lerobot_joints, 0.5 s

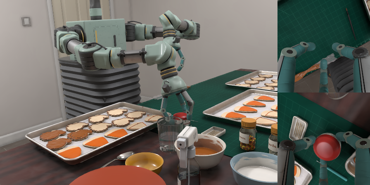R joints 79 19 -75 55 -145 90 13, 726 -185 53, 37 -2 -93, -93 7 -37, 55, tips 0 -28 146, 36 17 146, -34 18 145. L joints 87 36 -74 121 -133 107 -38, 469 85 162, 26 -23 -94, 0 -97 24, 44, tips 0 30 146, 26 -15 147, -26 -15 146. Torso joints 252. Camera 1287 -939 397, -69 67 -25, 71 71 -6
{"right_j1.pos": 79.1, "right_j2.pos": 19.3, "right_j3.pos": -75.4, "right_j4.pos": 54.5, "right_j5.pos": -144.7, "right_j6.pos": 90.1, "right_j7.pos": 12.8, "right_grip.pos": 38, "right_thumb_x.pos": 0.0, "right_thumb_y.pos": -28.1, "right_thumb_z.pos": 145.9, "right_index_x.pos": 35.6, "right_index_y.pos": 17.3, "right_index_z.pos": 145.5, "right_middle_x.pos": -33.6, "right_middle_y.pos": 18.4, "right_middle_z.pos": 145.3, "left_j1.pos": 86.8, "left_j2.pos": 35.6, "left_j3.pos": -74.1, "left_j4.pos": 121.0, "left_j5.pos": -133.2, "left_j6.pos": 107.1, "left_j7.pos": -37.9, "left_grip.pos": 31, "left_thumb_x.pos": 0.0, "left_thumb_y.pos": 29.9, "left_thumb_z.pos": 146.5, "left_index_x.pos": 26.1, "left_index_y.pos": -14.9, "left_index_z.pos": 146.7, "left_middle_x.pos": -26.0, "left_middle_y.pos": -15.0, "left_middle_z.pos": 146.3, "t1.pos": 252.2}

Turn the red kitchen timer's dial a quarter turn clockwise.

{"right_j1.pos": 82.5, "right_j2.pos": 13.5, "right_j3.pos": -85.7, "right_j4.pos": 46.5, "right_j5.pos": -144.2, "right_j6.pos": 93.0, "right_j7.pos": 39.2, "right_grip.pos": 28, "right_thumb_x.pos": 0.0, "right_thumb_y.pos": -10.5, "right_thumb_z.pos": 139.1, "right_index_x.pos": 12.1, "right_index_y.pos": 7.0, "right_index_z.pos": 138.2, "right_middle_x.pos": -11.6, "right_middle_y.pos": 7.6, "right_middle_z.pos": 138.1, "left_j1.pos": 86.9, "left_j2.pos": 35.5, "left_j3.pos": -74.1, "left_j4.pos": 120.7, "left_j5.pos": -133.1, "left_j6.pos": 107.1, "left_j7.pos": -38.1, "left_grip.pos": 32, "left_thumb_x.pos": 0.0, "left_thumb_y.pos": 30.0, "left_thumb_z.pos": 146.5, "left_index_x.pos": 26.7, "left_index_y.pos": -15.0, "left_index_z.pos": 146.7, "left_middle_x.pos": -26.6, "left_middle_y.pos": -15.5, "left_middle_z.pos": 146.3, "t1.pos": 251.2}
